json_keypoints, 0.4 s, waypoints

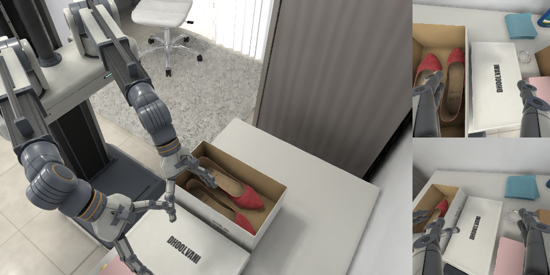R 747 -282 240, 61 33 -72, 32 -93 -16, 126, tips 0 -75 146, 12 74 147, -12 74 147. L 723 -127 170, 54 -14 -83, -11 -99 9, 126, tips 0 75 146, 12 -74 146, -12 -74 147. Camera 1001 -446 891, -39 54 -75, 81 59 0
{"right": {"points": [673.1, -322.0, 326.0, 722.9, -213.8, 251.4, 770.3, -350.1, 228.5], "thumb": [0.0, -74.9, 145.6], "index": [11.5, 73.7, 146.7], "middle": [-11.5, 73.7, 146.7]}, "left": {"points": [659.2, -110.2, 269.6, 715.6, -198.9, 176.5, 731.3, -54.3, 162.8], "thumb": [0.0, 74.5, 145.5], "index": [11.5, -73.8, 146.4], "middle": [-11.5, -74.4, 146.6]}}

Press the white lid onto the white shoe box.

{"right": {"points": [718.0, -304.6, 266.3, 770.4, -199.8, 188.7, 797.3, -339.6, 155.8], "index": [11.5, 73.6, 146.8], "middle": [-11.5, 73.6, 146.8]}, "left": {"points": [681.1, -153.5, 234.7, 734.7, -256.3, 155.4, 758.0, -115.7, 123.3], "thumb": [0.0, 75.2, 145.9], "index": [11.5, -74.0, 146.3], "middle": [-11.5, -73.9, 146.7]}}
